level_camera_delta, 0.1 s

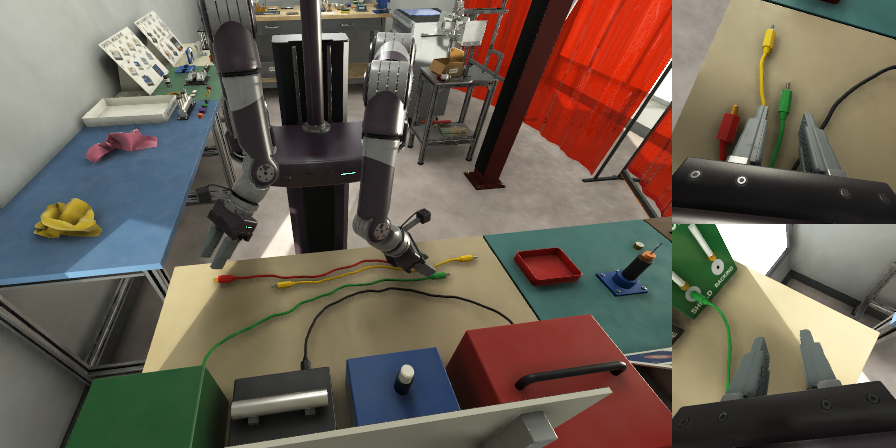R -273 523 456, -51 71 -49, -74 -6 67, 36. L 224 615 512, 67 73 13, 20 -1 -98, 36. Base. Camera 1538, 0 68 73, 100 0 0

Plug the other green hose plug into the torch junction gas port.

R497509511499516495500 L500500499500500500500 B500500500
